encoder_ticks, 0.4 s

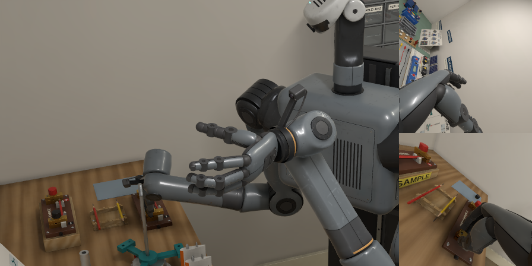R joints -20 -6 44 122 -26 -93 72, 130 -585 828, 1 0 -100, -56 -83 0, 13, tips 18 32 123, 25 61 124, 6 61 124, -14 42 56. L joints 41 14 -33 134 -12 -80 143, 527 -11 1339, 59 -79 17, -81 -55 23, 96, tips 17 13 122, 29 -106 123, 6 -107 125, -18 -107 121. Torso joints 669. Base. Camera 1266 659 1819, -68 -61 -41, -65 76 -6
1818,1980,2547,3433,1757,987,2862,13,18,32,123,25,61,124,6,61,124,-14,42,56,2512,2212,1677,3576,1914,1138,3677,96,17,13,122,29,-106,123,6,-107,125,-18,-107,121,669,0,0,2048

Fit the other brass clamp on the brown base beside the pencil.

1802,1991,2533,3431,1769,985,2880,0,20,48,118,24,53,122,6,53,121,-13,42,57,2513,2212,1678,3576,1915,1138,3677,96,17,13,122,29,-106,124,6,-107,125,-18,-107,121,669,0,0,2048
